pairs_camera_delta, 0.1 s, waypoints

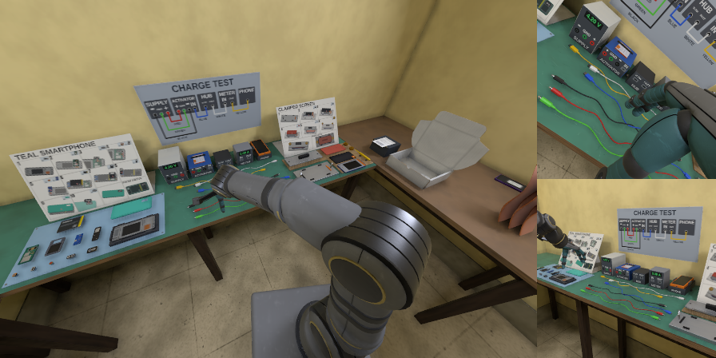R -164 65 615, -12 70 70, -32 -70 64, 81, tips 13 -10 103, 20 89 104, 5 90 105. Base. Head -6 44. Camera 689, 0 -72 -70

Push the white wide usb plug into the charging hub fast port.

position x=-5 y=+36 z=+49 rotation rx=-2.0 ry=+4.8 rz=-3.8 thumb thumb_x=+0 thumb_y=+0 thumb_z=+0 | head pan=+0.5 tilt=-0.1
